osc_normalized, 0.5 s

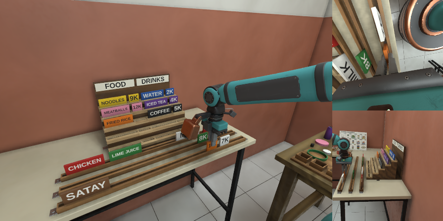R 432 160 34, 0 -1 -100, -96 -29 0, 7. Base. Camera -137 458 463, 91 -15 -40, -17 -99 -2

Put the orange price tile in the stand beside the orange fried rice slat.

[0.032, 0.050, 0.212, 0.000, 0.000, 0.000, 1.00, 0.000, 0.000, 0.000]
